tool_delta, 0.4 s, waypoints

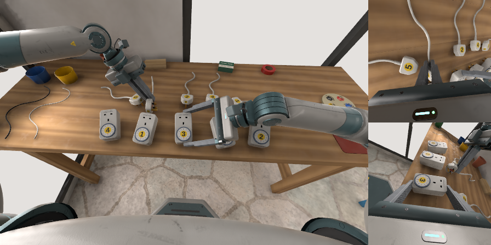R 13 443 289, -79 59 17, -2 -30 95, 109. L -139 443 430, 43 90 -5, 90 -43 1, 10. Camera 485, 0 82 58, 100 0 0

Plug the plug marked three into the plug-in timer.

R500500500500500500490 L514512494535494496490
